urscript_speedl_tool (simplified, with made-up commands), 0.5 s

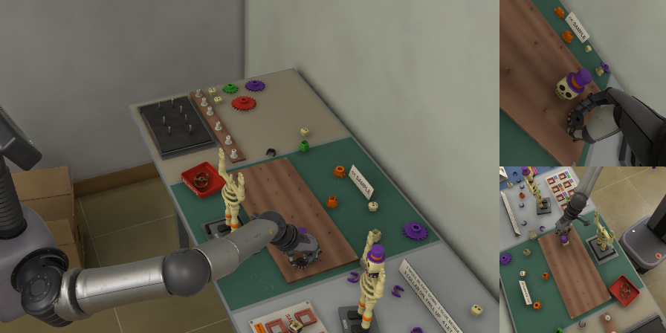R 139 1233 1060, 0 100 0, 92 0 40, 25, tips 13 19 104, 20 56 105, 5 58 105, -8 34 55. Base. Camera 1245, 1 66 75, 100 -1 0

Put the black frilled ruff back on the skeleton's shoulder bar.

speedl(in_tool([0.001, 0.001, -0.087, 0.00, 0.00, 0.00]), a=5)
rq_move(228)
set_thumb([0.002, 0.013, -0.002])
set_index([-0.001, -0.006, -0.001])
set_middle([0.000, -0.007, -0.001])
set_ring([0.000, 0.000, -0.007])
set_base([0.000, 0.000, 0.000])
